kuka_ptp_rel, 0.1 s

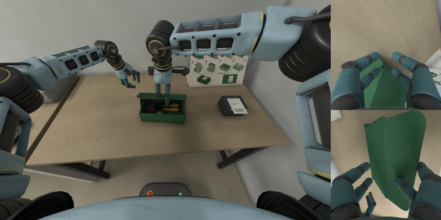R joints 121 10 -111 87 -73 75 75, 506 6 234, 24 -2 -97, -97 8 -24, 87, tips 19 -37 131, 19 66 131, -19 27 131, -19 -37 131. L joints 99 33 -105 64 -73 64 -10, 649 183 157, 26 -25 -93, 74 -57 35, 23, tips 19 20 131, 19 -20 131, -19 -20 131, -19 20 131. Torso joints 672. Base. Head 0 52. Camera 129 1 565, 61 0 -79, 0 -100 0

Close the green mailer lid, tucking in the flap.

R: GRIP(85.3)
L: PTP_REL {A1 -1.15, A2 -3.13, A3 0.58, A4 -3.65, A5 -0.26, A6 0.18, A7 -6.72}
L: GRIP(23.7)
